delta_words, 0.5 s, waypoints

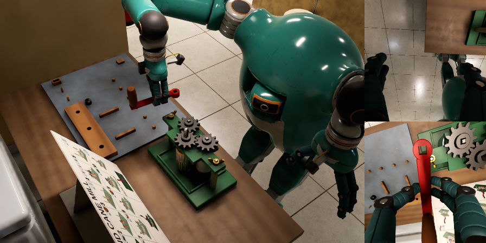R -63 694 757, 0 100 0, 41 0 -91, 13, tips 0 -15 145, 12 15 146, -12 15 146. L 297 622 415, 0 100 0, -57 0 82, 126, tips 0 75 145, 12 -74 147, -12 -74 147. Base. Camera 928, 1 73 69, 100 -2 0

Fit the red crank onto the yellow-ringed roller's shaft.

R right 40 up 5 near 125 tipnear 1 ccw 23 close 13t500530483i500475488m500476488 L right 0 tipaway 0 B500501500
